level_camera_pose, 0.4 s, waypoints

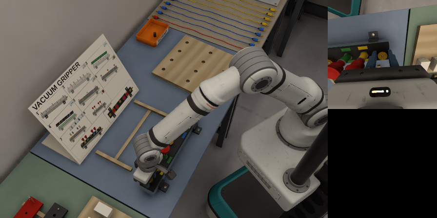R -49 1099 493, 0 100 0, -50 0 -87, 32. Base. Camera 1177, 0 81 59, 100 0 0
R488775373500600500450500413032 B500500500

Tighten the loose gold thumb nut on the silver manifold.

R488775373500600500472500404032
